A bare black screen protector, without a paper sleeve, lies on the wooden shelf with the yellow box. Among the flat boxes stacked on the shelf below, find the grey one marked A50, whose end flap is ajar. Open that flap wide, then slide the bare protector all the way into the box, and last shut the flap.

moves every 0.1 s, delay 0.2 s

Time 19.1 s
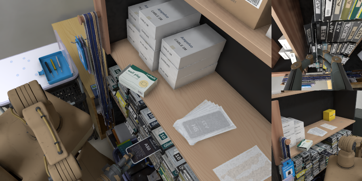C551 R503709340567502574498600499000t500495621i510505622m490506623e460656307

R526501515
R524501514
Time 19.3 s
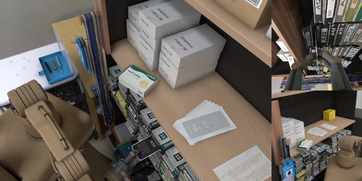C551 R508709343567502574498600499000t500495621i510505622m490506623e464656311

R520502513
R515502509
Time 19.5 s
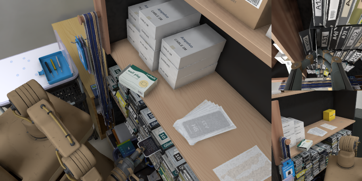C551 R514709346567502574498600499000t500495621i510505622m490506623e467657315

R510501505
hold
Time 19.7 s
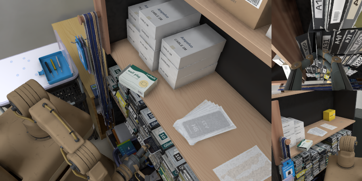C551 R518710349567502574498600499000t500495621i510505622m490506623e468658317

R501501501t500509496m500492496
hold
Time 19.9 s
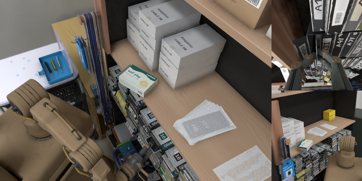C551 R520710350567502574498600499000t500495621i510505622m490506623e469658318

hold
Rt500507497i500495498m500494498
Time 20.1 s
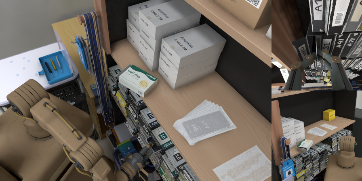C551 R520710350567502574498600499000t500495621i510505622m490505622e469658318

Rt500502499i500498499m500498499
Rt500499500i500501500m500501500
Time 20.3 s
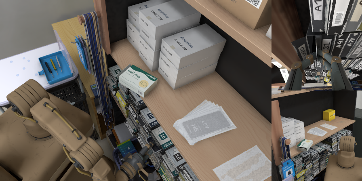C551 R520710350567502574498600499000t500494621i510505622m490505622e469658318

Rt500499500i500501500m500501500
Rt500498500i500502500m500502500
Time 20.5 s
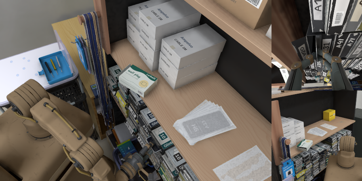C551 R520710350567502574498600499000t500493622i510506623m490506623e469658318

Rt500498500i500503500m500503500
Rt500494500i500506500m500506500
Rt500494500i500506500
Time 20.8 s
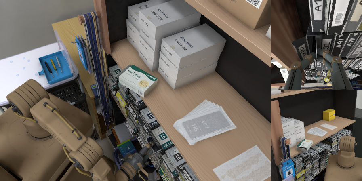C551 R520710350567502574498600499001t500492622i510507623m490507623e469658318

hold
Rt500497500m500503500
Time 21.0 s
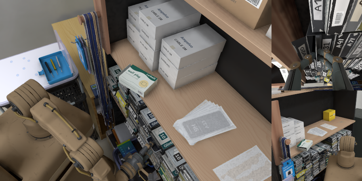C551 R520710350567502574498600499007t500489622i510510623m490510623e469658318

hold
R497500499
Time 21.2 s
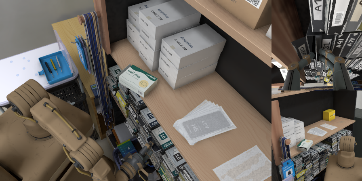C551 R520710350567502574498600499013t500486622i510513623m490513623e469658318

R492500496
R487500493
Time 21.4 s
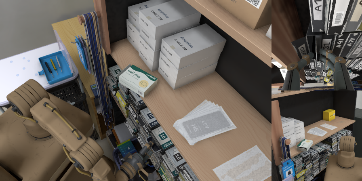C551 R519710349567502574498600499014t500485622i510513623m490514623e468658318

R484500491
R486500492
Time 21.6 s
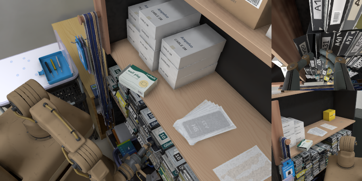C551 R516710348568502574498600499014t500485622i510513623m490514623e467658315

R491500495
R496500498
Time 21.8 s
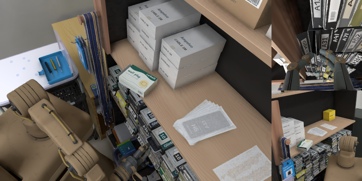C551 R513710346568502574498600499014t500485622i510513623m490514623e465657313

R499500500
hold
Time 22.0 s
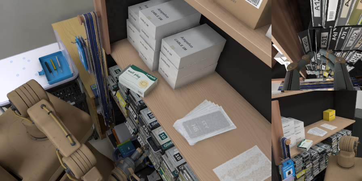C551 R512710345568502574498600499014t500485622i510513623m490514623e464657312

hold
R501498502498500501500t500494500i500507500m500506500
R501494503497501502500t500488500i500512500m500512500
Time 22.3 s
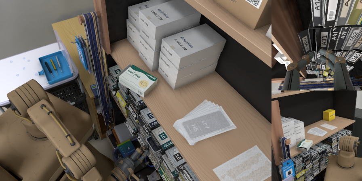C551 R512710345567502574498600499014t500485622i510513623m490514623e464657312

R501490504496502504500t500486500i500515500m500514500
R501488505495503505500
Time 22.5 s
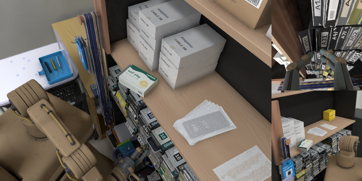C551 R512709346568505573497600497023t500481622i510518623m490518623e466654312

R502488506494503505500t500494500
R503490506495502505500
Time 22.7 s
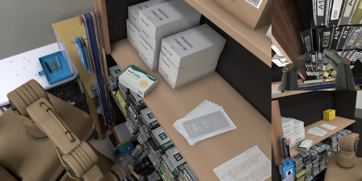C551 R512706346569510571493599493040t500473622i510527623m490526623e468648311

R505494506497501503500
R508497507
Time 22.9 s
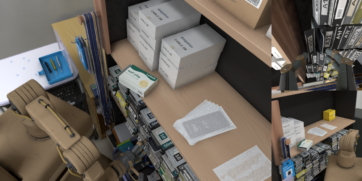C551 R513704348570516569488599489044t500470622i510529623m490528623e469642312

R512499508
R515500508
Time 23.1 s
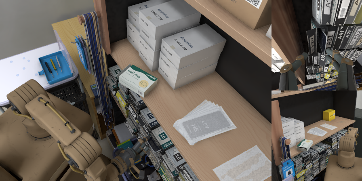C551 R514703349570517569487598488045t500470622i510529623m490529623e471640313

R515500509
R514500509
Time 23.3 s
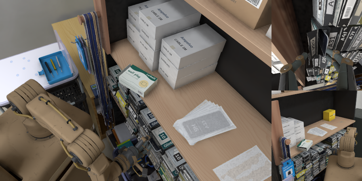C551 R517703351570517569488599488045t500470622i510529623m490529623e473641316

R512500508
R510500506
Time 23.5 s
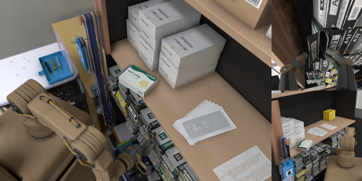C551 R521703353570517569488599488045t500470622i510529623m490529623e474641318

R508500505
R505500503
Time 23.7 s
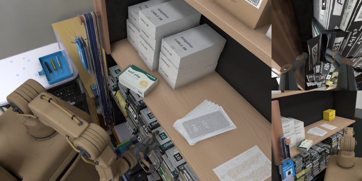C551 R523703354570517569488599488044t500470622i510529623m490529623e475641320

R503501502i500501501
hold
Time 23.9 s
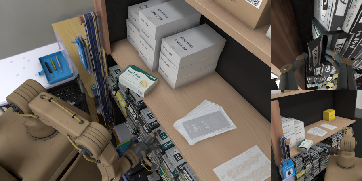C551 R524703354570517569488599488044t500470622i510528623m490529623e476641320

Ri500502501
Ri500503501
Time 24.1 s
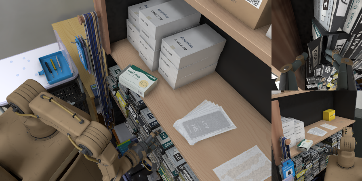C551 R524703355570517569488599488044t500470622i510527623m490529623e476641321

hold
R498501499
R495501496i500504500
R492503494499500501500i500504500
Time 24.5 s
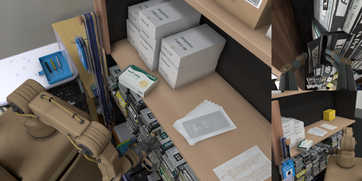C551 R524703354570517569488599488044t500470622i510528623m490529623e476641320

R489506493498500502500i500502500
R489509493497500502500i500499500
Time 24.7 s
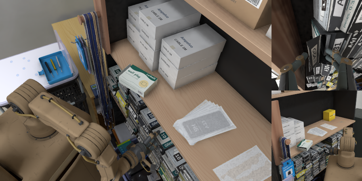C551 R522704353570518569487598488045t500470622i510530623m490529623e475641319

R490512494497499503500
R492514495497499504500
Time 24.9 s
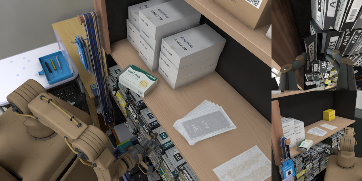C551 R519706351570520568486598486045t500470622i510531623m490529623e473642317

R493514496496500504500
R495515498496500503500
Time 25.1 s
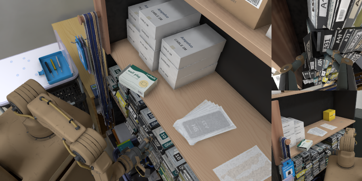C551 R517709350569524569483597484045t500470622i510530624m490529623e472643315

R498516499497500503500
R502514501496500504500
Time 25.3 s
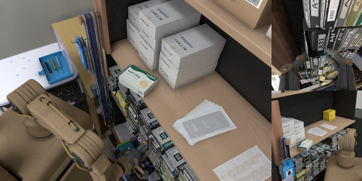C551 R516712349568527568481596481045t500470622i510530624m490529623e472644315

R505512503496500504500
R507508504
